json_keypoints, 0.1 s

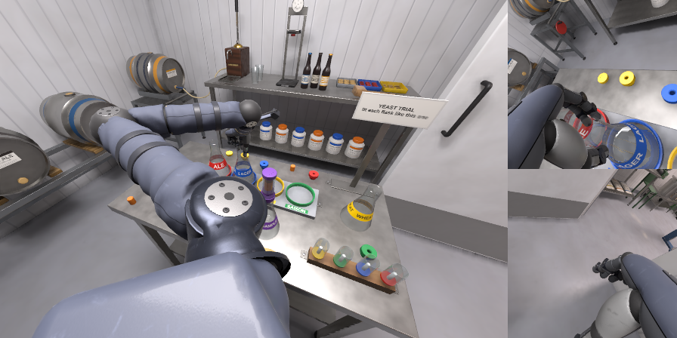R 515 -81 327, 0 0 -100, 100 0 0, 96, tips 15 -12 123, 21 106 124, 4 106 125, -13 107 122, -28 104 102. L 178 639 186, 0 0 -100, 18 -98 0, 34, tips 15 -23 124, 24 -70 125, 6 -72 125, -10 -43 56, -22 -41 51. Head 75 41. Camera 73 82 578, 20 73 -66, 96 -27 0
{"right": {"points": [515.4, -81.4, 447.0, 457.4, -81.4, 327.0, 573.4, -81.4, 327.0], "thumb": [14.9, -12.0, 123.1], "index": [21.1, 105.6, 124.2], "middle": [3.9, 106.3, 125.3], "ring": [-12.5, 106.7, 121.6], "little": [-28.1, 104.3, 102.2]}, "left": {"points": [178.7, 639.2, 306.5, 183.1, 612.4, 186.6, 173.6, 665.1, 186.4], "thumb": [15.3, -22.5, 124.1], "index": [24.1, -70.4, 125.4], "middle": [6.0, -71.9, 125.2], "ring": [-9.8, -42.7, 56.2], "little": [-21.9, -41.5, 51.0]}, "head": [1.301, 0.715]}

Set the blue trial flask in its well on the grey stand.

{"right": {"points": [515.5, -81.9, 447.0, 457.4, -81.9, 327.0, 573.4, -81.9, 326.9]}, "left": {"points": [179.1, 638.5, 303.2, 182.1, 618.9, 183.2, 175.3, 657.0, 183.1], "thumb": [15.3, -28.5, 123.1], "index": [24.1, -67.4, 124.4], "middle": [6.0, -68.9, 124.2], "ring": [-9.9, -42.1, 56.3], "little": [-21.6, -41.5, 50.9]}, "head": [1.299, 0.715]}
